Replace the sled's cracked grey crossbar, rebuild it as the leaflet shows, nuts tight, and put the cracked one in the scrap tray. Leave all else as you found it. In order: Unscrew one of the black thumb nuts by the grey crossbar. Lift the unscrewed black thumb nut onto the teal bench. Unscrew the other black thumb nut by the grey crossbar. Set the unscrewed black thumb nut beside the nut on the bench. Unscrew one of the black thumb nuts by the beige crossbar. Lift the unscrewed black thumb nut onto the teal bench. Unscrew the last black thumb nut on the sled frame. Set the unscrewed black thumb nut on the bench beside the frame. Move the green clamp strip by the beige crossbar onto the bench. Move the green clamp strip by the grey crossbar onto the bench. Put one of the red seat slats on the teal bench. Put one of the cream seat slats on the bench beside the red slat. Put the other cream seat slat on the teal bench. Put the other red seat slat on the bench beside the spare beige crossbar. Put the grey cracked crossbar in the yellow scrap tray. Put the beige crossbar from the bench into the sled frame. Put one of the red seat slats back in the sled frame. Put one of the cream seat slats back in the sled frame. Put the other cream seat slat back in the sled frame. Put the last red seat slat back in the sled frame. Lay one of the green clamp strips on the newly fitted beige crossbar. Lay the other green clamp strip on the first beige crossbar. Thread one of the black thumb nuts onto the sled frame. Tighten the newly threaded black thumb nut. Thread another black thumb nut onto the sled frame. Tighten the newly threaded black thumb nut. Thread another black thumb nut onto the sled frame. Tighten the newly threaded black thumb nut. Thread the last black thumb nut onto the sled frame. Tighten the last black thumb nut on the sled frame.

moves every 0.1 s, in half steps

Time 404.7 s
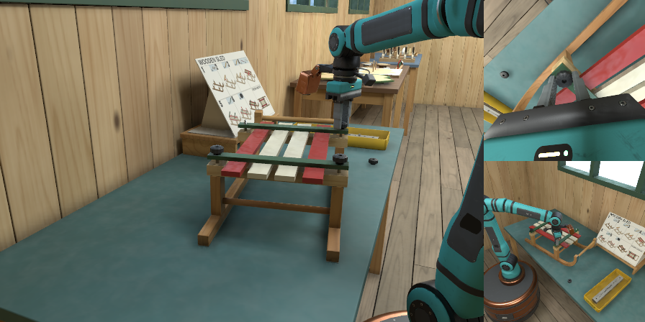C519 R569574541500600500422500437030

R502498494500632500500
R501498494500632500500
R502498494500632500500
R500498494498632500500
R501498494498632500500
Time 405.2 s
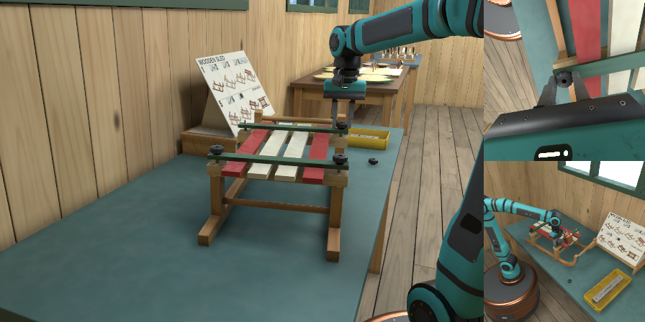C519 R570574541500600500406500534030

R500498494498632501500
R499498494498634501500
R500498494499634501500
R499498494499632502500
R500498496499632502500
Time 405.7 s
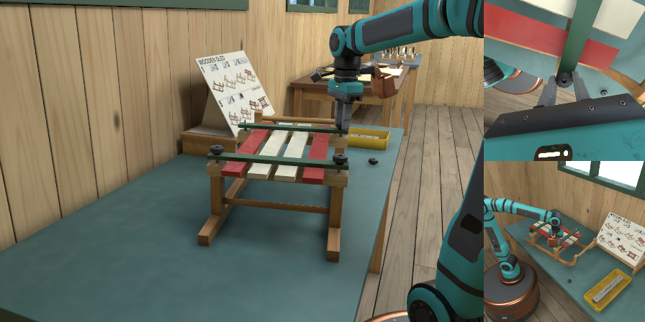C519 R570574540500600500482500598030

R499498496500632502500
R498500496498632502500
R499500496498620500500
R498500496498606501500
R498500497498572501500
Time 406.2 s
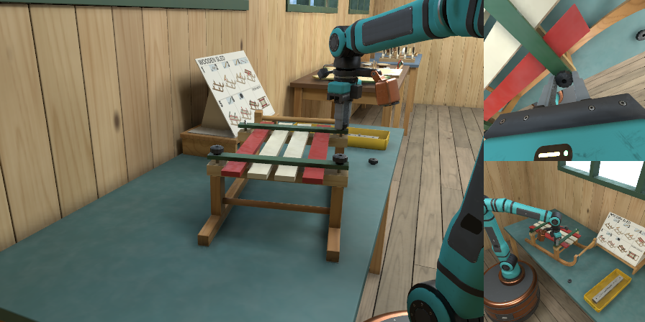C519 R570574540500600500571500570030

hold
R500498497
hold
hold
R500498497499502502514
hold
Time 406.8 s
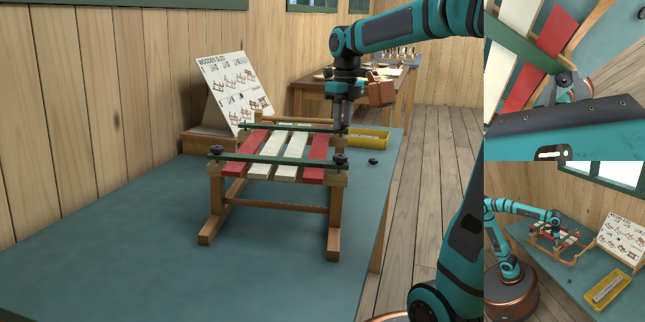C519 R570574540500600500581500558038

hold
R501498498
R501498498500488500500
R501498498502458501500
R501498498502424501500
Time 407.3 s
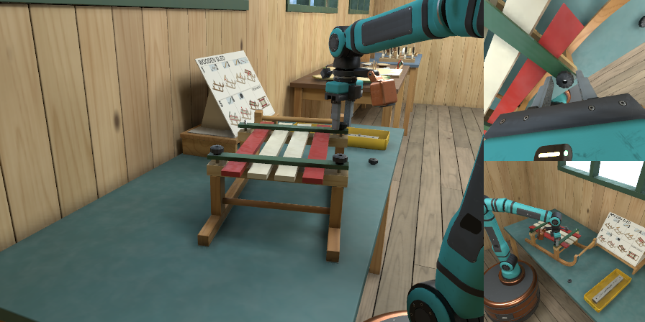C519 R569575540500600500572500569044

R501498498500394500500
R501498499500378500500
R501498497502370499500
R501496497502370499500
R501496496502370500500
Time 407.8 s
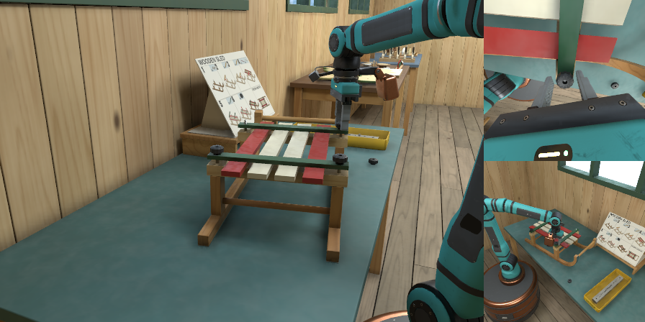C519 R569575540500600500494500600044

R502498498500370500500
R501498498500368500500
R501498498502368501500
R501498498502368501500
R503498497501370502500
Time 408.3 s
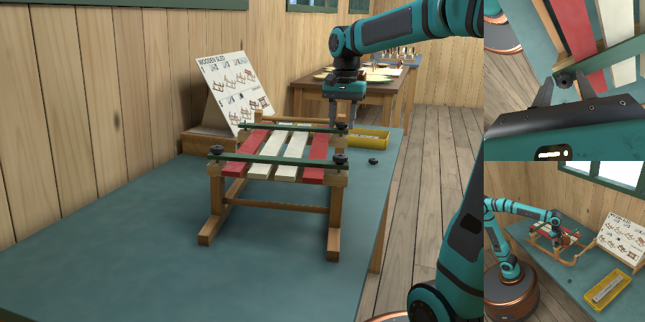C519 R569575540500600500407500536044

R501496497501370502500
R501496498501370502500
R502496498500370500500
R502498498500370500500
R501498498500368500500
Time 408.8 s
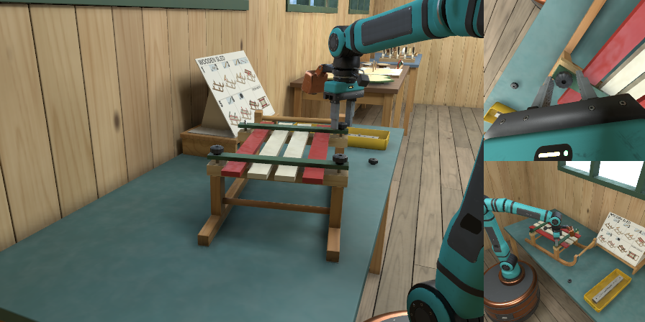C519 R569574540500600500422500438044

R501498498501368503500
R501498499500370503500
R502498499500370500500
R501498497500370500500
R502496498500374500500
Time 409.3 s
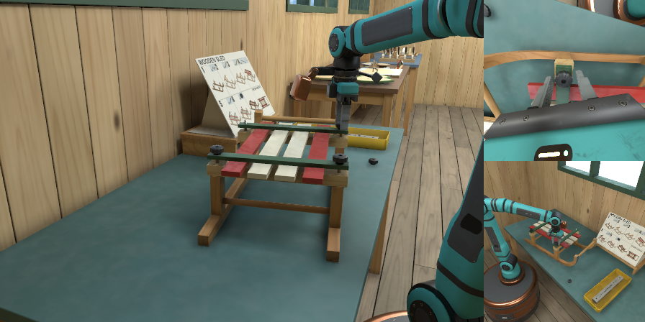C519 R569574540500600500514500401044

R502496498500386500500
R502498499500412500500
R501498498500448500500
hold
hold
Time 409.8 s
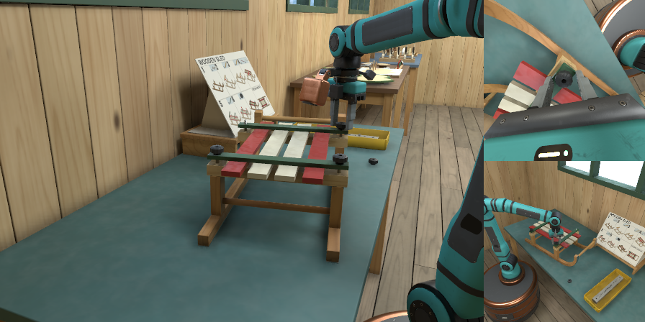C519 R569574540500600500560500420044

hold
R501498498500502500460
R501498498500500500460
R501498498500500500464
hold
R502498497500502500500
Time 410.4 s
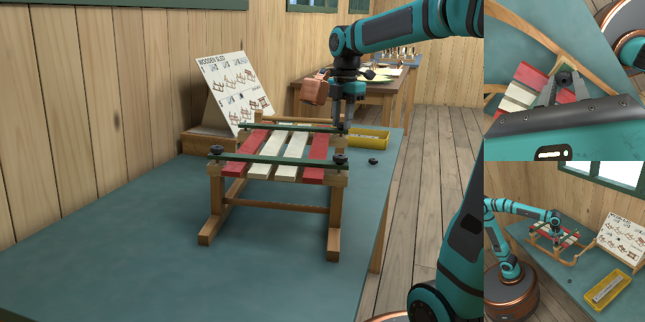C519 R569574540500600500560500420030

R502498497500526500500
R502498497500558500500
R502498497500594500500
R502498496500616500500
R503498497500628500500
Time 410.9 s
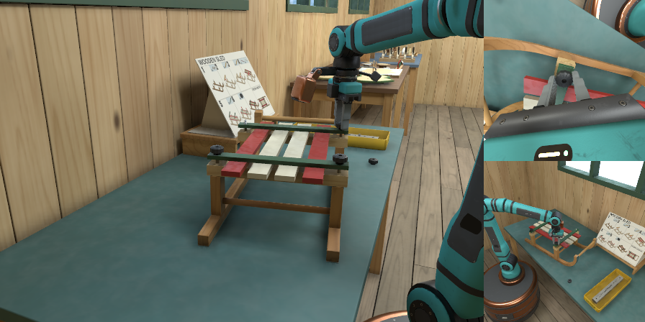C519 R569574540500600500514500401030

R503498496500630500500
R502498496500632500500
R503498495500632500500
R502498495500632500500
R502498496498632501500
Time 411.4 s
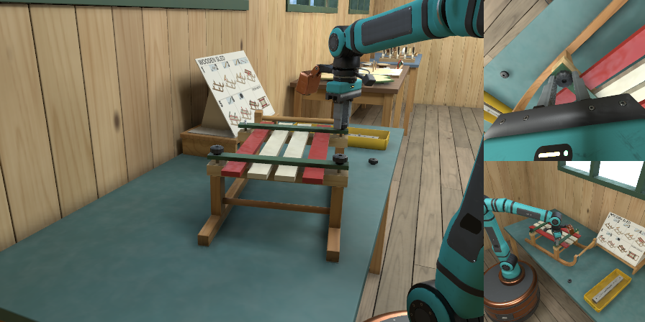C519 R569574541500600500423500437030

R502498494499632502500
R501500494500634500500
R502500494500632500500
R500500494500632500500
R499500494498632500500
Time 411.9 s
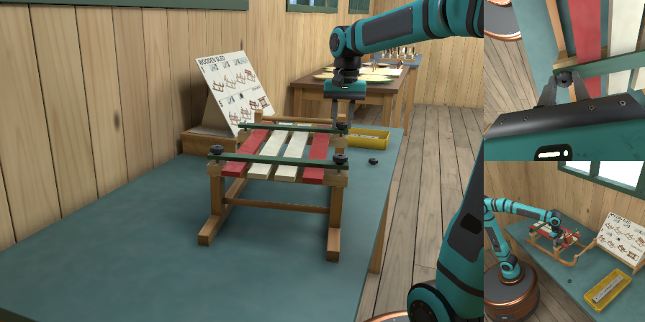C519 R570574541500600501406500534030

R500500494498632501500
R500500496498632501500
R499500496499632501500
R499500494499632502500
R498500495499632502500
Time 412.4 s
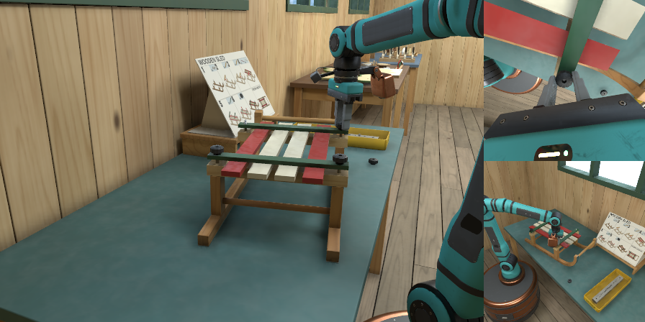C519 R570575540500600501482499598030

R499500496498632502500
R498500496498632502500
R499500496499622502500
R498500496498606501500
R498500497498572501500
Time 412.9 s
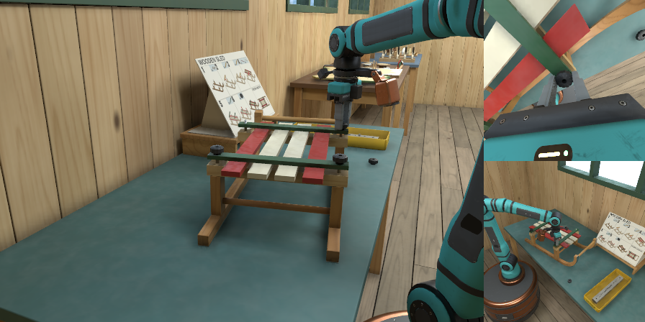C519 R570575540500600500571499570030

hold
hold
hold
hold
R500500497500502503518
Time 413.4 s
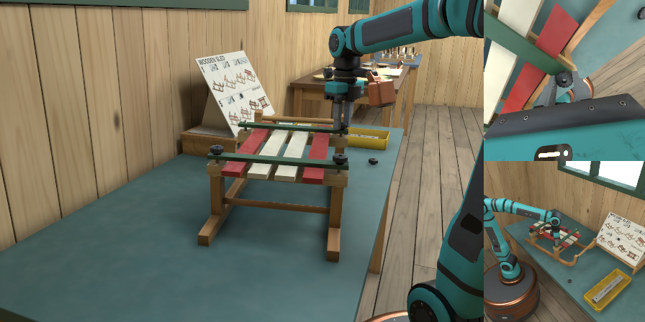C519 R570575540501600500581499558034

hold
hold
hold
R501492498
R501478498
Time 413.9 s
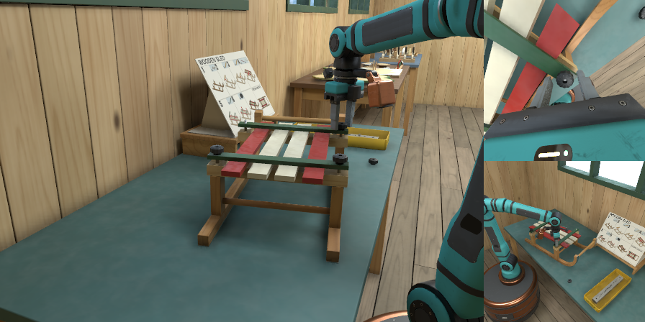C519 R569574540500600500582500558048

R505460503500496500500
R514442512500490500500
R528440530500474500500
R549452554500444500500
R563472572500414500500
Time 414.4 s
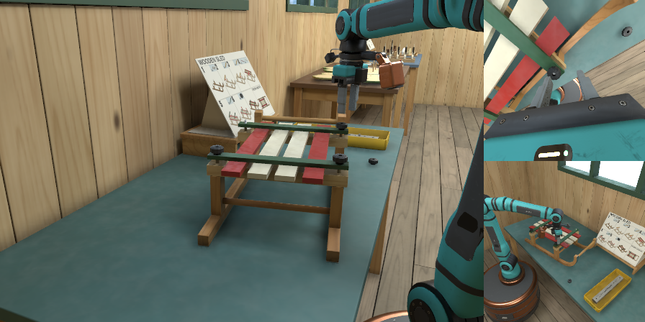C519 R575563547499600500566501575048

R567488577500396500500
R565498574502388499500
R563504571502386499500
R563508569502384499500
R560512568502384500500
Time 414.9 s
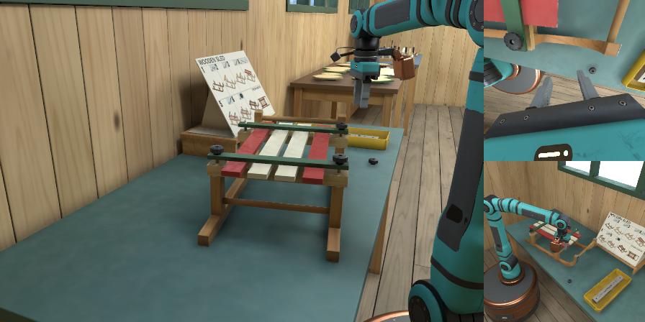C519 R588563562499600499493501600048

R559518566502384498500
R559526565502386499500
R558532565503386499500
R555542561503384500500
R553550557503380500500
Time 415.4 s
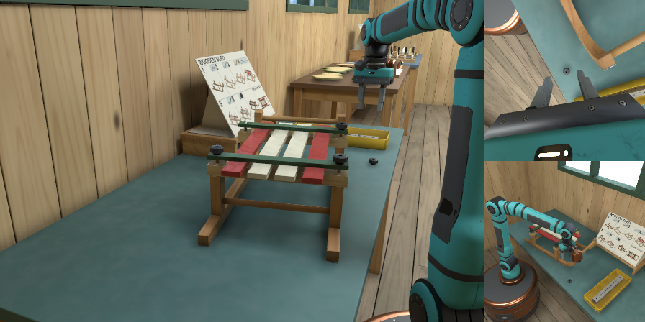C519 R602571579500600499412500547048

R548562554503378501500
R544570549503380501500
R537584541502382500500
R532596534502386500500
R524606525500408500500
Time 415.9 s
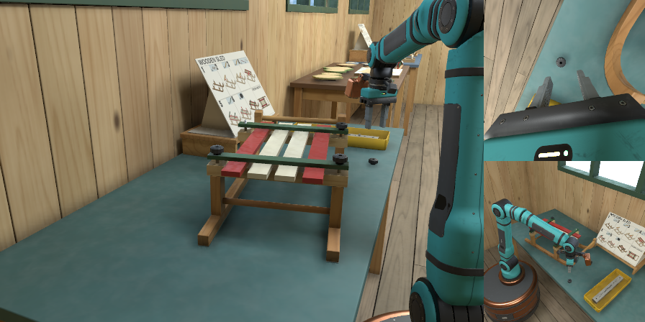C519 R610590589500600500410500457048

R517610517500438500500
R510592508500470500500
R504566501
R501532498502498501500
R501512498
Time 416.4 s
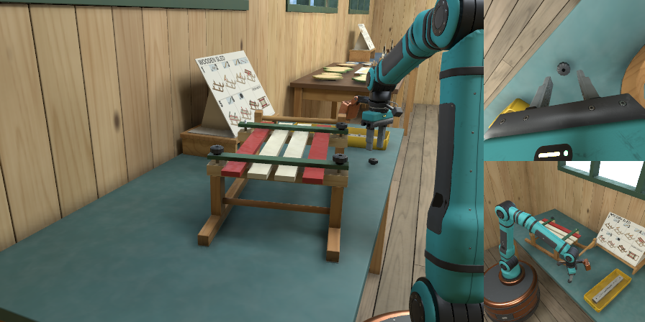C519 R612606591500600499420500440048

hold
R501498498
hold
R501498498
R501508498
R503522500
R503542500
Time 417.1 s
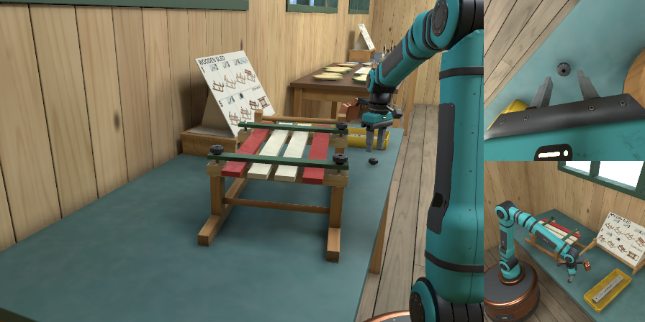C519 R612608591500600500420500440048

R503554500
R501552498
R500540497
R500520497
hold
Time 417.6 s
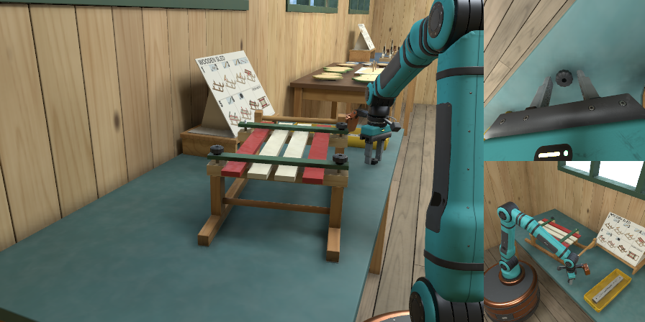C519 R612619591500600500420499440048

R501500498
hold
hold
R501498498500500500460
R501498498500500500460
R501496498500500500460
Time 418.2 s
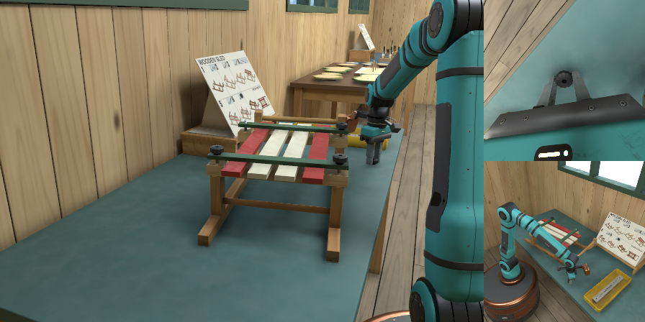C519 R612619591500600500420500440031

R501496498500500500490
R501496498500500500490
R501498498500500500490
R501496498
R501490498
R501480498
R500468497
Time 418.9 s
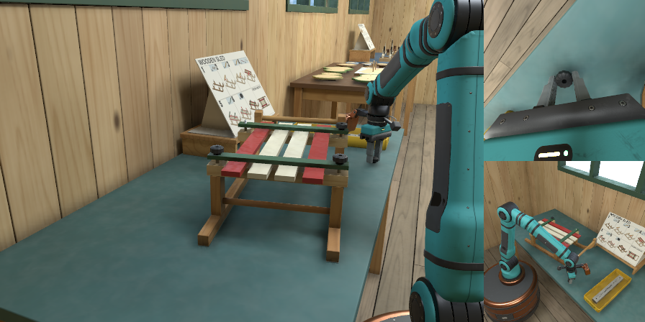C519 R612617591500600499420500440030

R500462497
R501464498
R501472498
hold
hold
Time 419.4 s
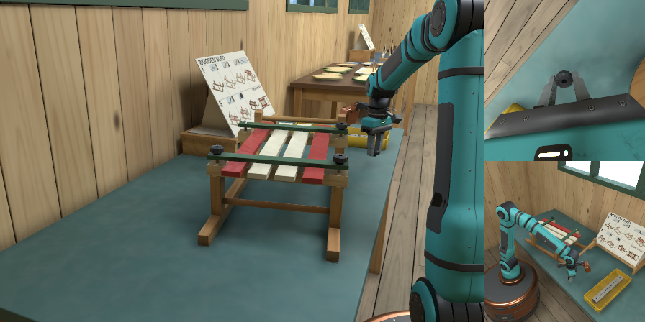C519 R612612591500600499420500440030

hold
R501482498
R501464498500498500500
R498430496502490501500
R492404494502478501500
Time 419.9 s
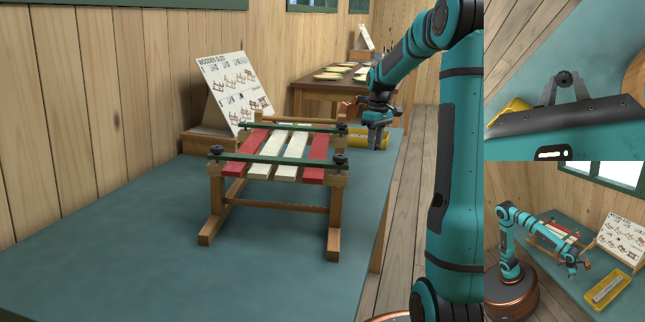C519 R612606591500600500421499439030

R479376491500456500500
R465362486500434500500
R443360481500414500500
R426366475500400500500
R406382468500392500500
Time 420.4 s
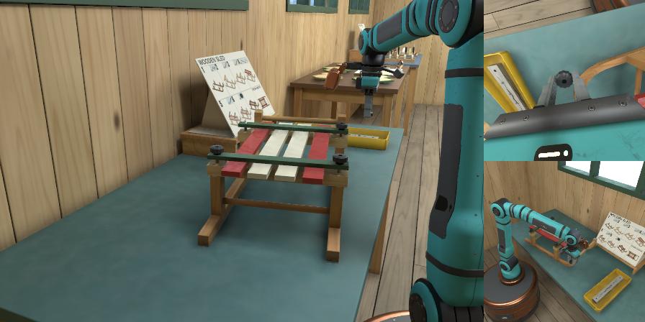C519 R602577588500600500463501407030

R389398464498388501500
R373420459498388500500
R365440455498388500500
R357458454500388502500
R354470452499388502500
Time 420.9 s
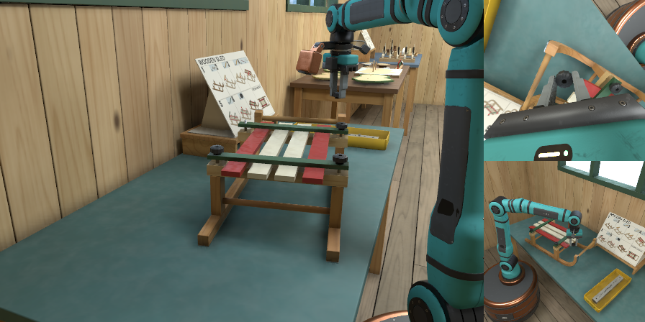C519 R571559579501600501556500417030

R351484452499388502500
R351492451499388502500
R349498451498388501500
R350498452498390501500
R349500450498394501500
